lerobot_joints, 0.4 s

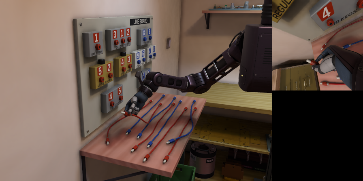R joints 36 25 -43 96 51 -58 109, 542 35 149, 6 96 -29, 67 -25 -70, 3, tips 13 29 105, 13 51 105, 6 38 53, -8 36 47, -18 35 43. Torso joints 820. Base. Camera 298 962 547, 21 -93 -30, -98 -22 0
{"j1.pos": 36.3, "j2.pos": 24.6, "j3.pos": -43.4, "j4.pos": 96.2, "j5.pos": 51.4, "j6.pos": -57.6, "j7.pos": 109.3, "grip.pos": 4, "thumb_x.pos": 13.5, "thumb_y.pos": 28.6, "thumb_z.pos": 104.5, "index_x.pos": 13.0, "index_y.pos": 50.8, "index_z.pos": 105.0, "middle_x.pos": 5.5, "middle_y.pos": 38.0, "middle_z.pos": 52.6, "ring_x.pos": -8.1, "ring_y.pos": 35.8, "ring_z.pos": 47.0, "little_x.pos": -18.4, "little_y.pos": 35.0, "little_z.pos": 42.8, "t1.pos": 820.0, "forward.pos": 0.0, "left.pos": 0.0, "turn_left.pos": 0.0}

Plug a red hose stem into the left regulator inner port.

{"j1.pos": 34.5, "j2.pos": 26.7, "j3.pos": -33.9, "j4.pos": 105.6, "j5.pos": 52.1, "j6.pos": -66.9, "j7.pos": 137.6, "grip.pos": 0, "thumb_x.pos": 15.3, "thumb_y.pos": 42.1, "thumb_z.pos": 100.3, "index_x.pos": 15.1, "index_y.pos": 37.5, "index_z.pos": 100.2, "middle_x.pos": 5.5, "middle_y.pos": 37.6, "middle_z.pos": 52.8, "ring_x.pos": -8.2, "ring_y.pos": 35.5, "ring_z.pos": 47.2, "little_x.pos": -18.0, "little_y.pos": 34.3, "little_z.pos": 43.5, "t1.pos": 819.0, "forward.pos": -0.1, "left.pos": 0.0, "turn_left.pos": 0.0}
